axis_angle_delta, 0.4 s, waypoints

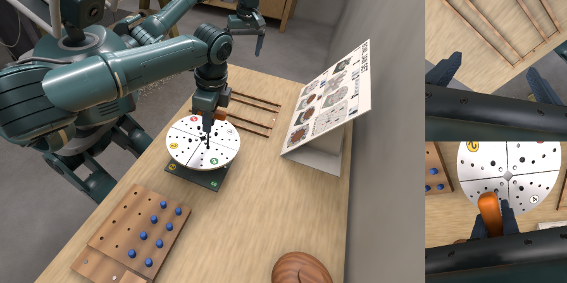R 426 -30 198, 0 0 -100, -12 99 0, 17. L 380 349 203, 0 1 -100, -84 -54 -1, 106. Base. Camera 592 -429 617, -24 62 -75, 91 41 5

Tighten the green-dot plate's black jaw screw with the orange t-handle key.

right position: 0.1 0.0 -0.1; rotation: 0.00 0.00 1.00 51.0; gripper: 0.0
left position: 0.0 0.0 0.0
